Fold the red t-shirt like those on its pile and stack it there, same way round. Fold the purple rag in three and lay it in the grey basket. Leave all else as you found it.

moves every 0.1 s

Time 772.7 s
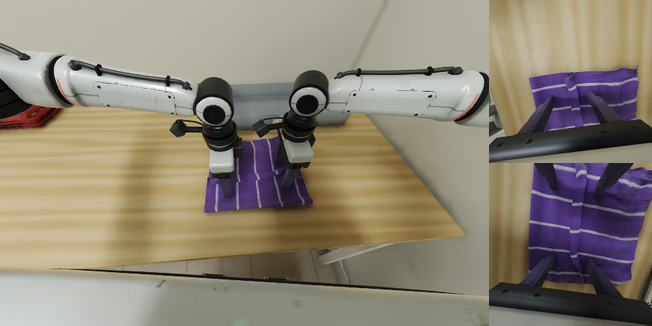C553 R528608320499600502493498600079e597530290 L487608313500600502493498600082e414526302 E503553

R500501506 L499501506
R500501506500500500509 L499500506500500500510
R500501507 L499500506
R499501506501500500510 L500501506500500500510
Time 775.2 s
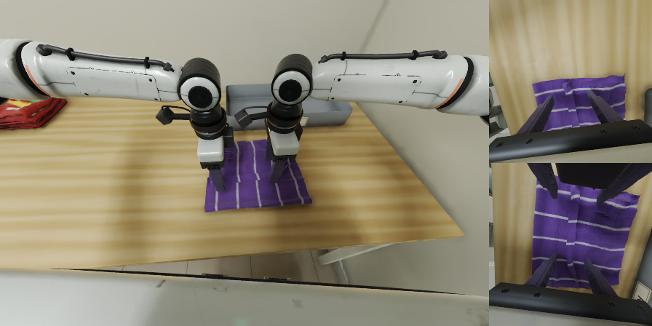C553 R518603319500600503493497600069e590527293 L482603315500600503493497600074e409523300 E503553

R487508485501500500460e493500503 L494508489501500500460
R491507490501499500460e496502502 L495507492501500500460
R495508494500500500460 L497507495500500500460
R497508497500500500479 L499508497500500500466
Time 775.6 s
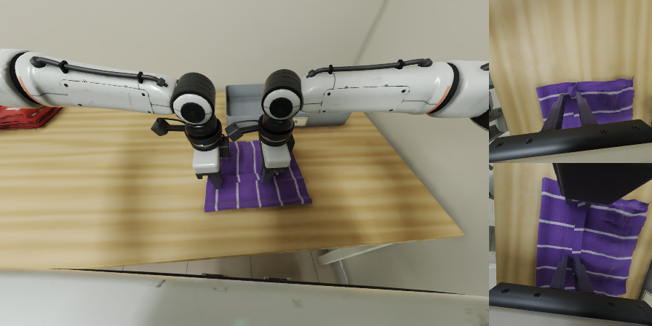C553 R514606315500600504493496600013e587528294 L480606312500600504493496600018e407524299 E503553

R499508499 L500508499
R500508500 L500508500
R500507501500500500508 L500508501500500501508
R500504502499500500500 L500505502499500500500
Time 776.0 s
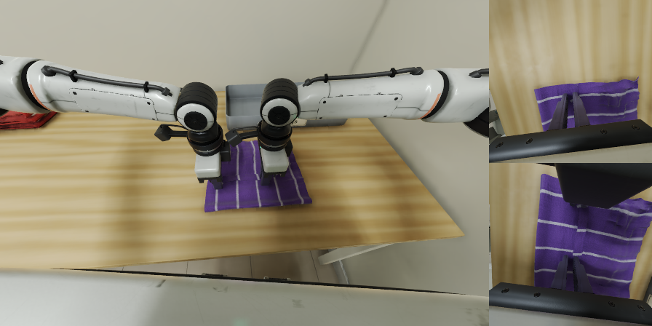C553 R514609315500600504493496600014e586530295 L480609312499600504493496600013e407526300 E503553

R500502504499500500516 L500502504499500500516
R500502505499500500500 L499502505499500500500
R500502505499500500508 L499502505499500500524
R500502506 L499502504
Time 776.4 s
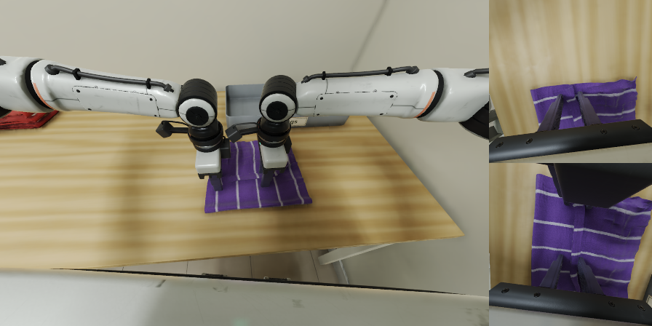C553 R514609317500600502493498600037e586530295 L480609314500600503493497600037e407527300 E503553

R500502505499500500508 L500502505499500500509
R500502506 L500502506
R500502505500500500508 L499502505500500500508
R500502505 L499502505
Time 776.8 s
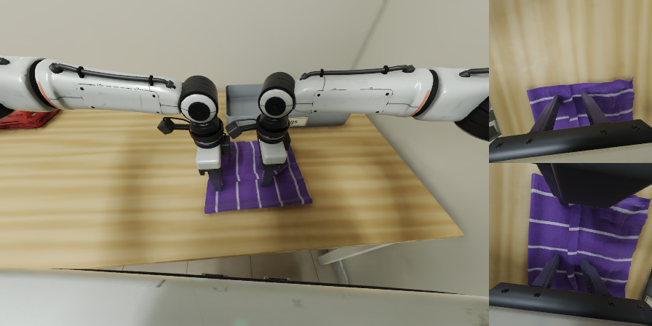C553 R514609319500600501493499600054e585530295 L480609316500600502493498600054e408527300 E503553

R500502505500500500508 L499502505500500500508
R500502506 L499502506
R500501505500500500508 L499502506500500500507e500499500
R500501505 L500502506e500498500
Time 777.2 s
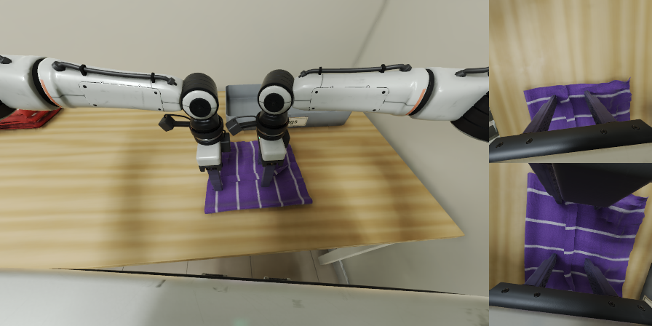C553 R514609321500600500493499600070e584531296 L480609318500600501493499600070e408527300 E503553

R499502505501500500508 L500502505500500500508e500499500
R499502506 L499502506
R500501506500500500508 L499501506501500500508
R500502506 L499502506
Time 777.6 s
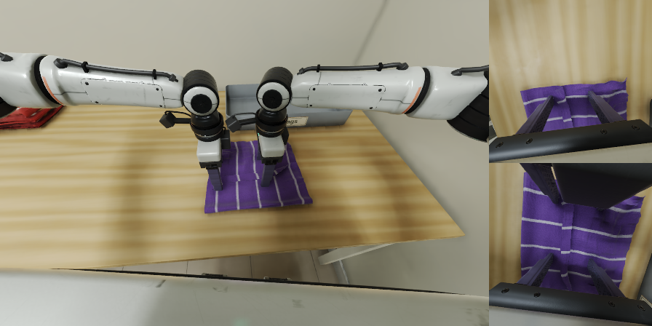C553 R514609323500600500493500600086e583531296 L479609320500600501493499600086e409526300 E503553

R500501504 L499501505
R500500503 L499500503
R500497502 L500498502
R500490501 L500491501
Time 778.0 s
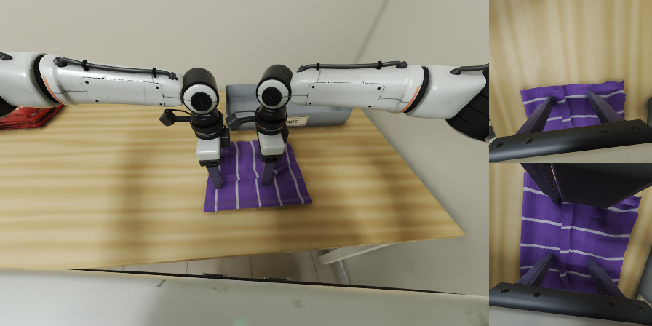C553 R514608324500600500493500600086e583531296 L479608321499600501493499600086e409526300 E503553

R500483502 L500483502
R499479510 L499479510
R499480517e493488501 L498480517
R499488513 L499487512
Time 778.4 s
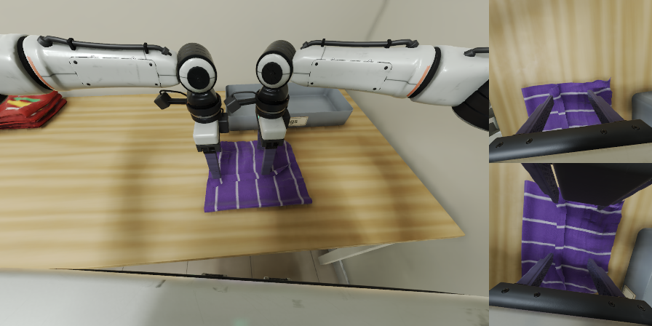C553 R513599329500600501493499600086e582527296 L479599325500600501493499600086e409523300 E503553

L500495504
hold
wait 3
L500501500
hold
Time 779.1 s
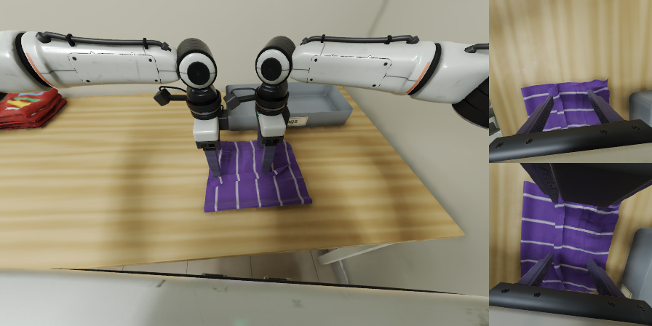C553 R513599329500600501493499600086e581526296 L479599326500600501493499600086e409523300 E503553

L500501500
hold
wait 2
R499502494500500500496 L499502492499500500496
R498504488500500500492 L497504484499500500492
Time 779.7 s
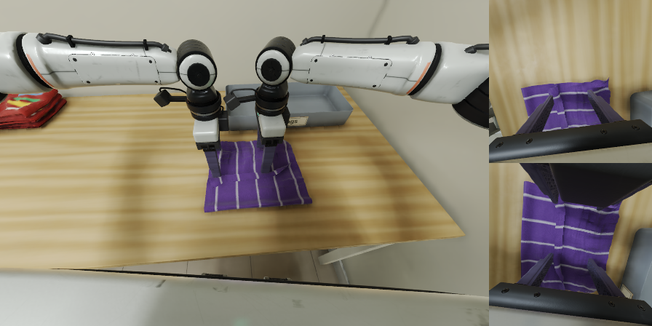C553 R513599328500600501493499600086e581526296 L479600324500600501493499600086e408523300 E503553

R497505487 L496505482
R497506488500500500488 L497506484500500500496e493499497
R498507490 L498506487e495500498
R499507491499500500496 L498506490499500500496e495500498
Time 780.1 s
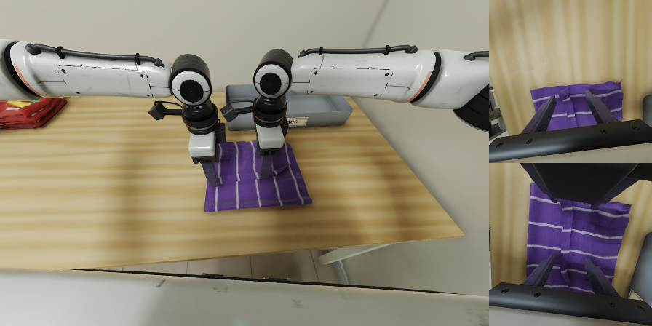C553 R512602323500600501493499600074e582527296 L477602317500600501493499600074e406523298 E503553

R499507494 L499507493
R499507496 L499507495
R499508498 L500509497
R500510500 L500510499
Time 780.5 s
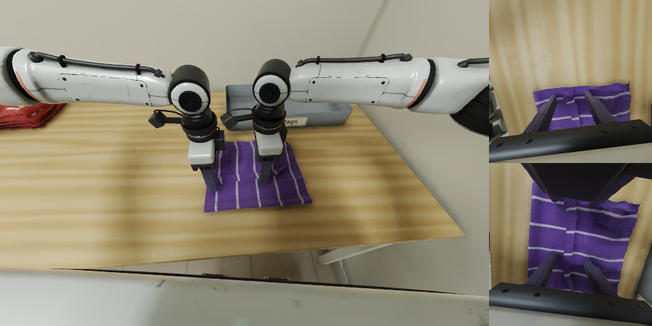C553 R512605321500600500493500600070e582529296 L477606315500600500493500600070e405524298 E503553

R500509500 L500509500
R500507500 L500508501
R500504502 L500505502
R500502505 L499501504
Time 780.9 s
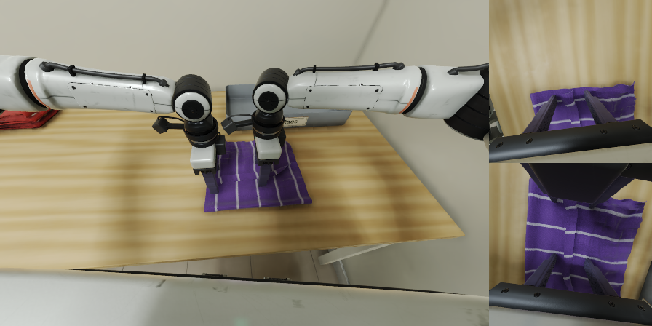C553 R512609321500600500493500600070e582531296 L477609315500600500493500600070e405526299 E503553

R499500507 L499500507
R499500508 L499500510
R499500511 L499500513
R499500514 L499500516
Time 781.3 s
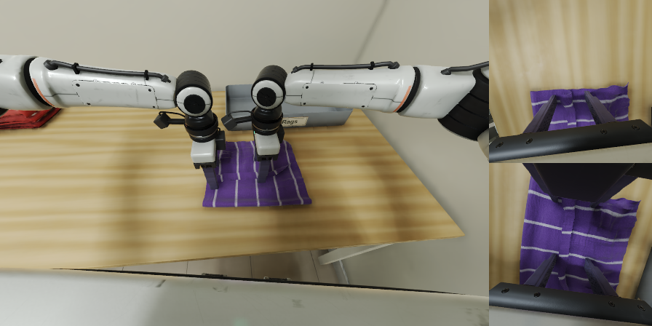C553 R511609325500600500493500600070e580531297 L476609319500600500493500600070e406527299 E503553

R499500516 L499500518
R499500517 L499500519
R499500519 L499500520
R498500519 L499500521
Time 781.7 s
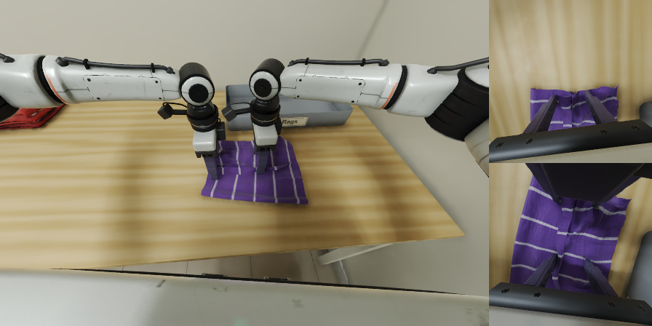C553 R511609333500600500493500600070e577532298 L476609328500600499493501600070e408528300 E503553

R498500518e490498502 L498500521
R499500518 L498500520
R499500517 L499500519
R499500515 L499501517e506498502
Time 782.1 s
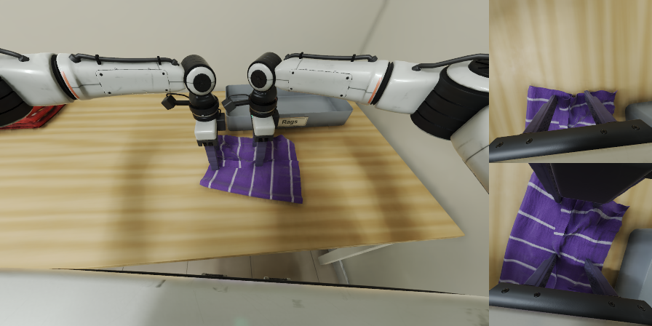C553 R510609340500600500493500600070e572532299 L476609336500600499493501600070e411529301 E503553

R499500513 L499501513
R499499510 L499499511
R499495507 L499495508
R499490505 L499490506
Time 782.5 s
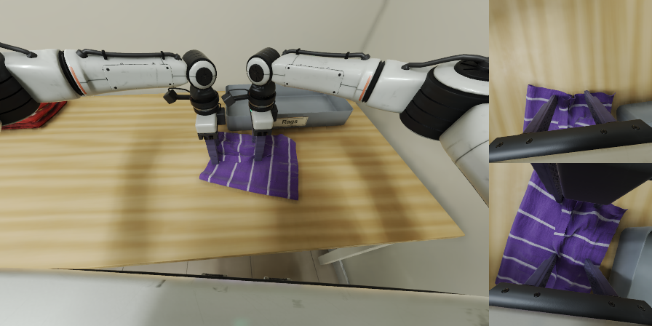C553 R510608345500600500493500600070e569533299 L475608341500600499493501600070e413528302 E503553

R500484505 L500484505
R500479506 L500479505
R499473507 L500473506
R499470506 L500470506
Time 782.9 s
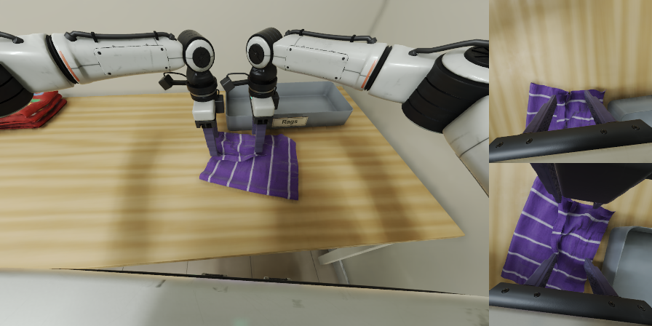C553 R510599348500600500493500600070e568529299 L475599344500600500493500600070e413525302 E503553

R500480503 L500480504
R500494501
L500500500
hold
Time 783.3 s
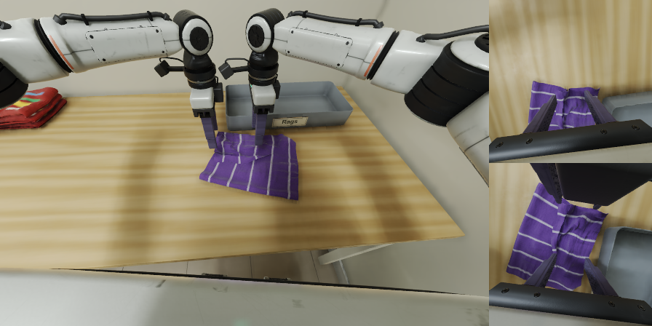C553 R510594348500600500493500600070e567527299 L475594345500600500493500600070e414523302 E503553

R502500497500500500492 L499500498500500500493
R510502482500502500500e521495497 L500502490500502500500
R518503466500505500484e538494493 L500504482500505500485
R521504459500506500500e540496491 L500504478500506500500
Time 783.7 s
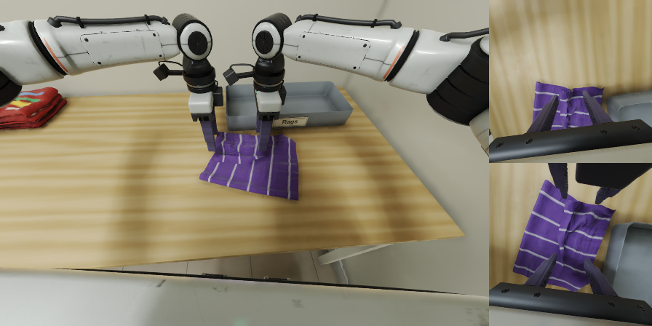C553 R514594341500600500497500600060e575525297 L475595340500600500497500600055e411523301 E503553

R520506460499506500487e536498490 L500505478500506500492e490498495
R519506463499506500500 L499506480500506500500e491498496
R517506466499506500492 L500506482500505500492e493500497
R515507469499506500500 L500507483499505500500
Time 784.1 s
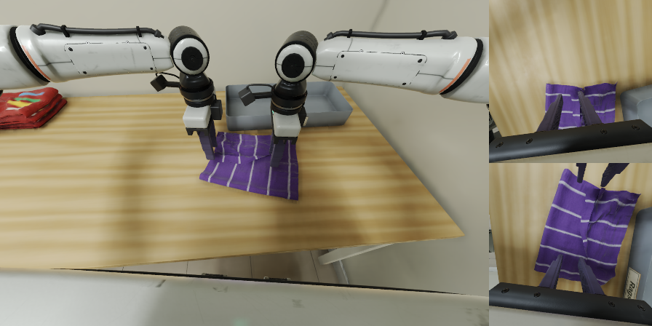C553 R522597325500600501506499600039e590524293 L475597332500600501506499600039e407522299 E503553

R514507472499506500492 L500508485499506500492
R512507475499506500500 L500508487499506500500
R511508479499506500492 L500507488500506500492
R509509483499506499500 L500508491500506500500
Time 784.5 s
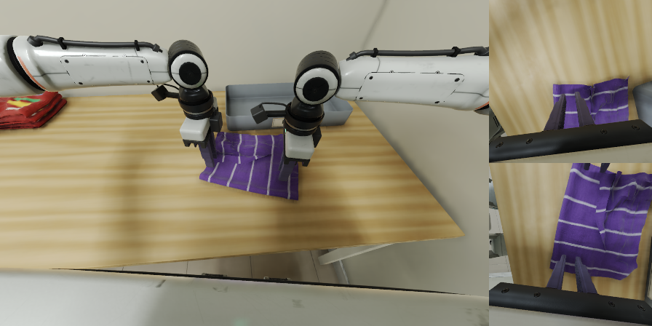C553 R527600313499600500515500599023e598526288 L475600326500600500515500599023e405524298 E503553

R507508487499505499491 L500508493500506500492
R504508491500505500500 L500509495500506500500
R502509494500505500500 L500509497500505500500
R501511497499504500500 L500511499
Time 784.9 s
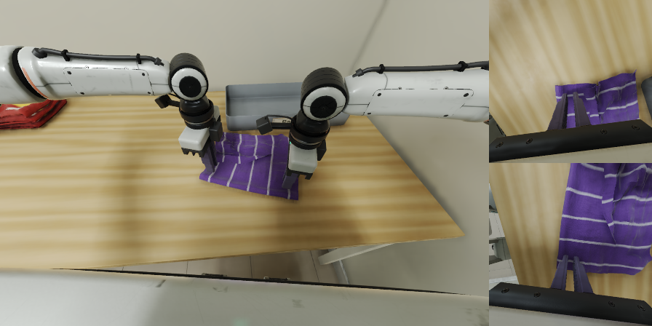C553 R529604309500600500523500597014e601527287 L475604323500600500523500597015e405526298 E503553

R501513500 L500512500500501500500
R501512501500500500500 L500511500
R500509500 L500509500
R499505499 L500506500
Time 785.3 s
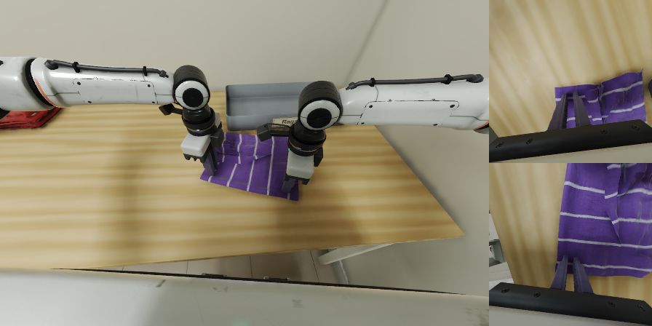C553 R530609309500600500524500597014e601530287 L475609323500600500524500597015e405528299 E503553

L500502500
R500502500500497500500 L500502499500498500500
R500502500500495500500 L500502498499495499500
R501502499500494500500 L500502495499494499500
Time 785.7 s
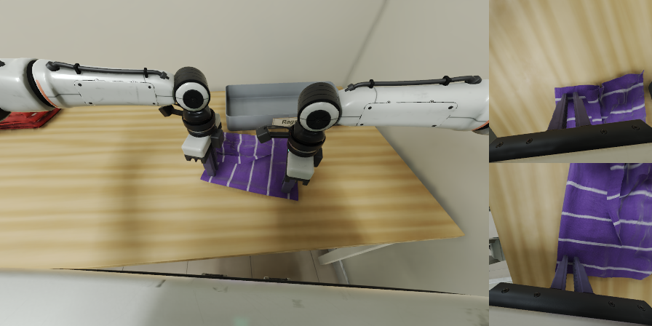C553 R530609309500600500521500598014e601530288 L475609323500600500521500598015e405528299 E503553

R502502498500494500500 L501502492500494500500
R502502497500494500500 L501502490500494500500e499496499
R503502497499494500500 L502502488499494500500
R504502496499494500500 L502502485499494500500
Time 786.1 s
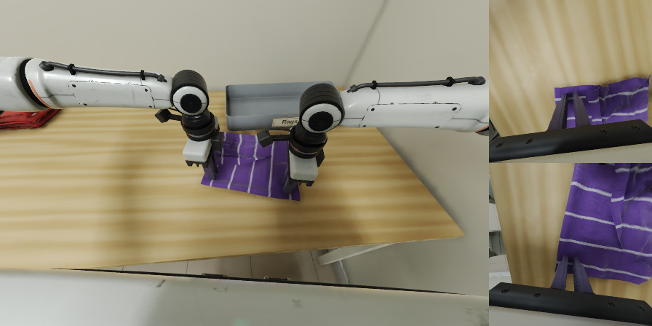C553 R530609308500600500512500599014e601530287 L475609319500600500512500599015e404527299 E503553

R504502496500494500500e505498497 L502502483499494500500
R504502495500494500500e504496497 L502502481500494500500
R505502494499494500500 L503502479500494500500
R506502493499494500500 L503502477499494500500
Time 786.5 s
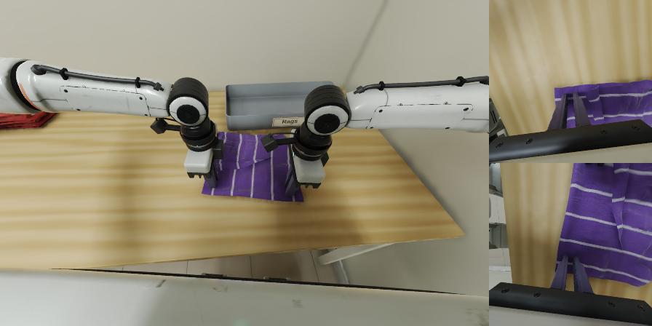C553 R532608306500600500503500600014e603529286 L476609312500600501503499600014e404526298 E503553

R506502494500494500500 L503502475499494500500
R507502493500494499500 L503502473499494500500
R507502493499494499500 L503502474499494500500
R505502495499496500500 L502502483499496500500
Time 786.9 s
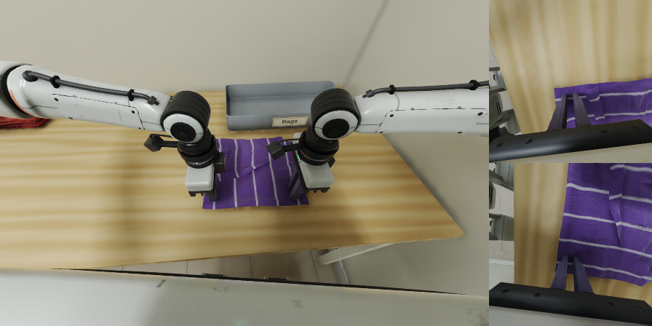C553 R534608304500600500494500600014e606529284 L478609301500600501494499600015e404526298 E503553

L501502493
hold
hold
L500502499502500500500
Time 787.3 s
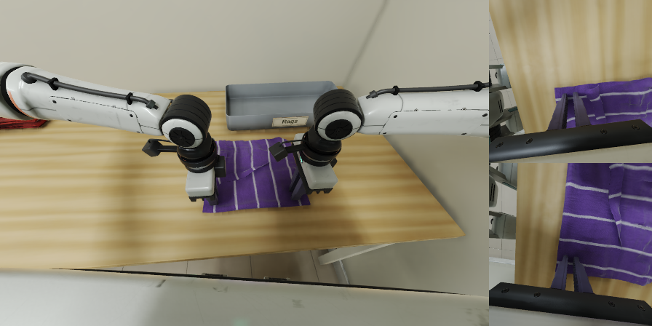C553 R535608303500600500493500600014e606529284 L478609299500600500493500600015e404526298 E503553

L500501500506500500510e501494500
L500501502507500500500
L500501504505500501519
L500501504
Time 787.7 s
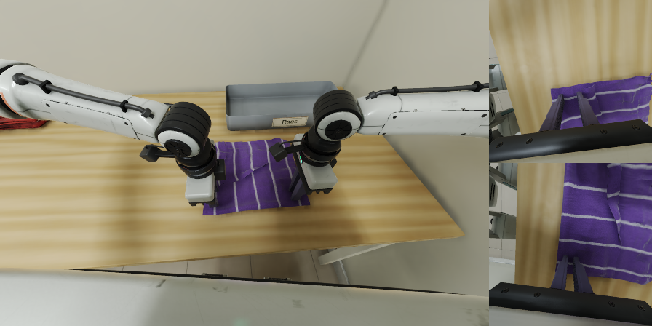C553 R535609303500600500493500600014e606529284 L478608300500600508493492599033e405524299 E503553

L499502505501500500509
L499502507500500499500
L499502506499500500509
L499502506499500500500
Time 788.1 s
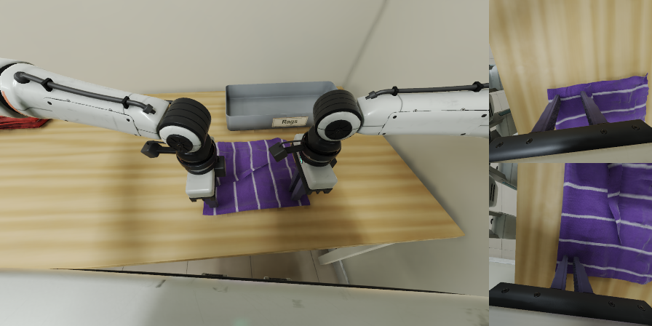C553 R535609303500600500493500600014e606529284 L478608303499600508493492599051e405524298 E503553

L499502505499500500509
L499502507
L500502506499500500508
L499502506
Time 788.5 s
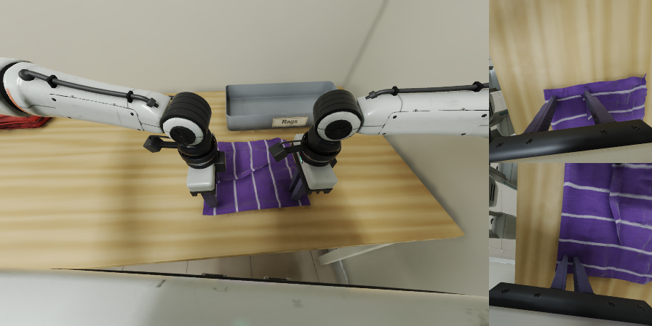C553 R535609303500600500493500600014e606529284 L478608305499600506493494600069e405525298 E503553

L499502506500500500509
L499502507500499500500
L500502506500499500509
L500502506500500500500
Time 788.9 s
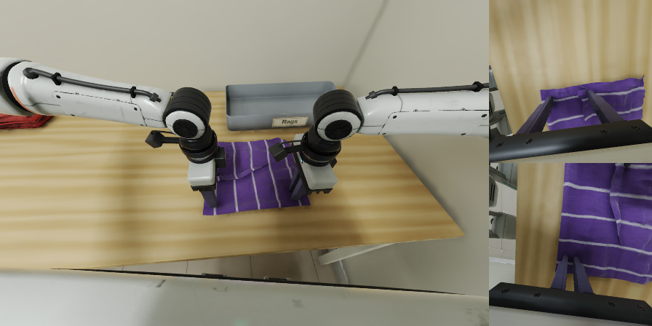C553 R535609303500600500493500600014e606529284 L478608307499600504493496600087e405525298 E503553

L499502506500500500509
L499502506500500500500
L499502506500500500509
L499502507500500500500
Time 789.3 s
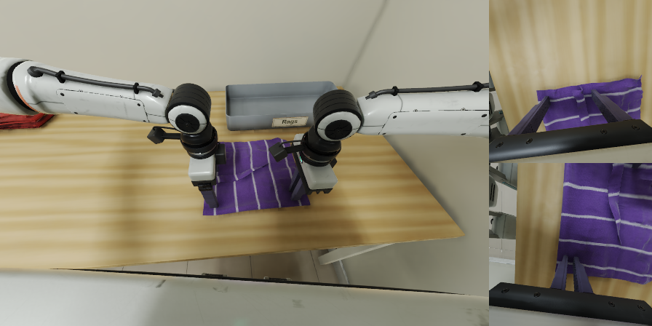C553 R535609303500600500493500600014e606529284 L477608309500600503493497600105e405526298 E503553

L499502506500500500510
L499502507
L499502507500500500511
L499502507
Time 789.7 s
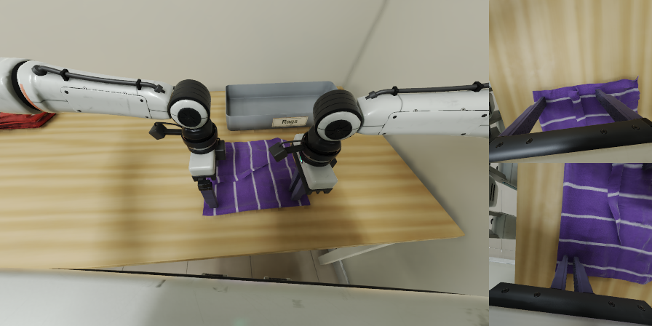C553 R535609303500600500493500600014e606529284 L477609312500600501493499600126e405526299 E503553

L500502506
L500501505501500500500
hold
hold
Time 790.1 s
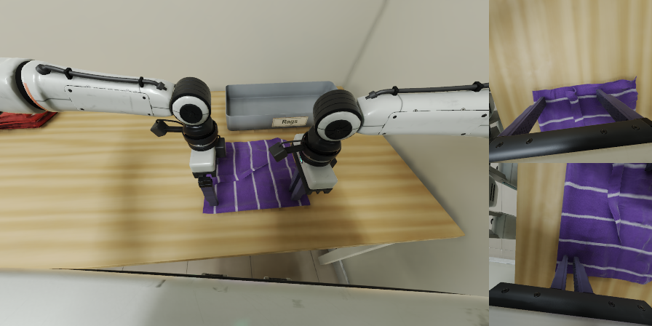C553 R535609303500600500493500600014e606529284 L477609313500600501493499600126e405527299 E503553

hold
L500491501501500500497
L500481501
L500480500500500500494
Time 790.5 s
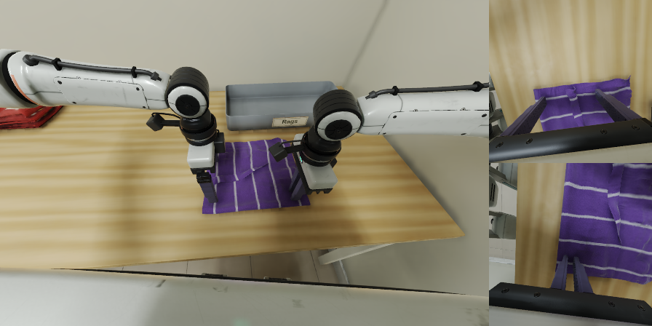C553 R535609303500600500493500600014e606529284 L477603313500600502493498600120e404525298 E503553

L501487500500500500461
L511495499501500500500e511493504
L524501497503500500460e522493509
L537505495504500501465
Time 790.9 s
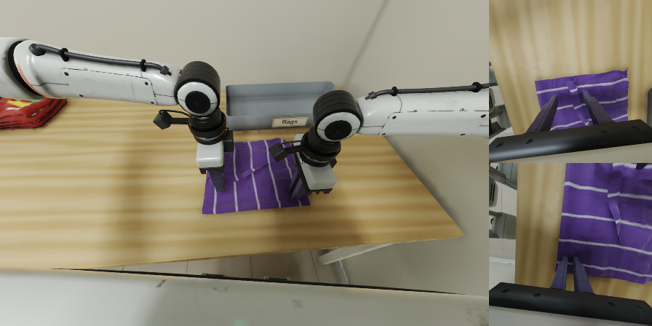C553 R535609303500600500493500600014e606529284 L484602312500600505493495600052e409522300 E503553

L544508494504500501460
L540509494504500500464
L530508496504500499500
L516508498
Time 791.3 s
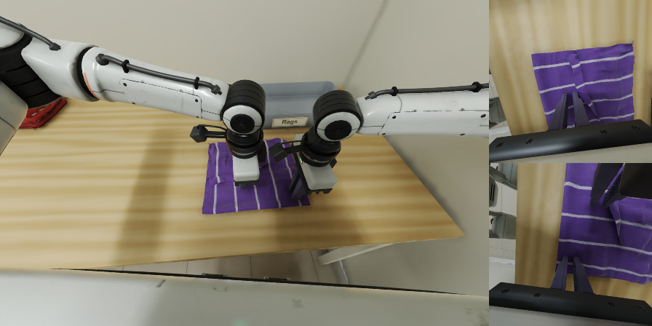C553 R535609303500600500493500600014e606529284 L500606310499599510493490599013e426523305 E503553

L505508499501500500500
L500508500
L499508501500500500510
L499505503498500499500
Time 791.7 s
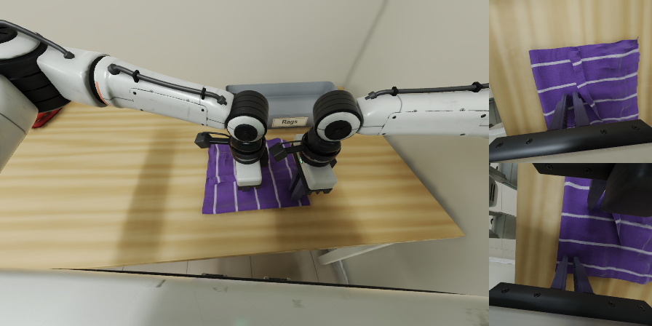C553 R535609303500600500493500600014e606529284 L500609310499599510493490599013e427525305 E503553

L499501505496500499521
L499502506496500500500
L499502506497500500512
L499502506
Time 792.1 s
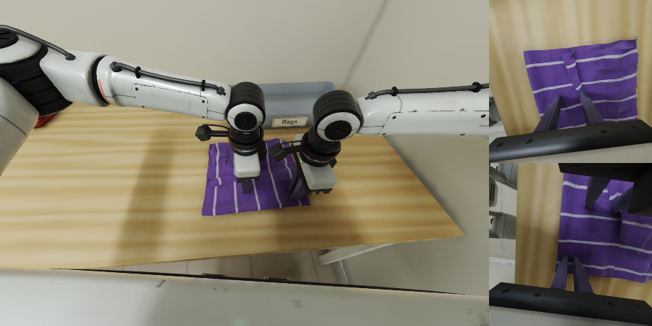C553 R535609303500600500493500600014e606529284 L500609312500600505493495600044e426526305 E503553

L499502506499500500511
L499502507
L499502507499500500510
L499502507
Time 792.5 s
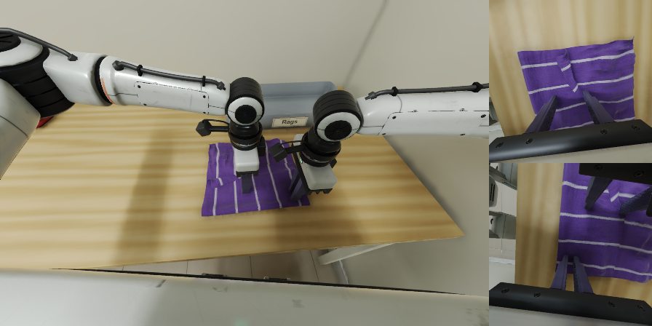C553 R535609303500600500493500600014e606529284 L500609315500600503493497600065e426527305 E503553

L499502506500500500510
L499501507
L499501507500500500510
L500502507
